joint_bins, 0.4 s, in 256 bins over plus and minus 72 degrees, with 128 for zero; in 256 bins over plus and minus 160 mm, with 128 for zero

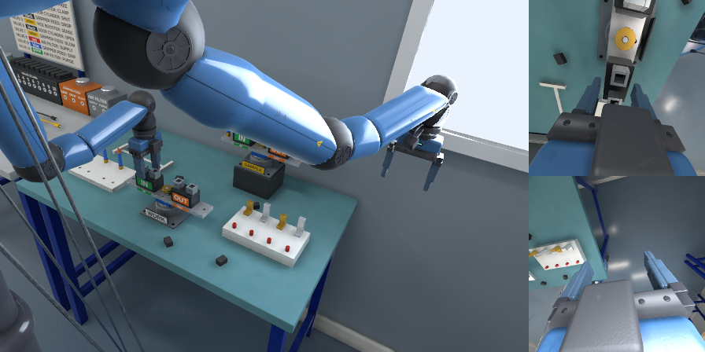R joints 28 51 56 0 -107 -29, 625 -511 318, 0 0 -100, 0 -100 0, 94. L joints 0 7 96 0 -103 -90, 479 215 138, 1 0 -100, -100 0 -1, 57. Torso joints 837. Base. Camera -227 -509 779, 76 35 -55, 47 -88 10

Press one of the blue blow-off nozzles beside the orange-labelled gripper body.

128 128 128 128 128 128 255 131 132 138 128 114 125 97 128 128 128 128
